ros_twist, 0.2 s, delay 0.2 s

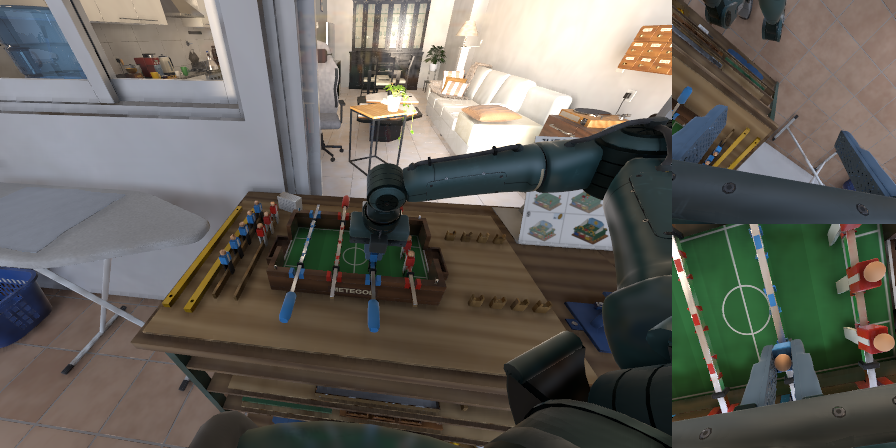R 446 -262 87, 22 -12 -97, -48 -88 0, 16. L 266 232 394, 0 0 -100, 0 100 0, 110. Base. Head -22 38. Camera 110 -32 483, 73 -30 -61, -37 -93 0

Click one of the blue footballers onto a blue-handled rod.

right_twist: {linear: {x: -0.001, y: -0.004, z: -0.029}, angular: {x: 0.00, y: 0.00, z: 0.00}}
right_gripper: {position: 0.000}
left_twist: {linear: {x: 0.000, y: 0.000, z: 0.000}, angular: {x: 0.00, y: 0.00, z: 0.00}}
left_gripper: {position: 0.110}
cmd_vel: {linear: {x: 0.000, y: 0.000}, angular: {z: 0.00}}
head: {pan: 0.00, tilt: 0.00}
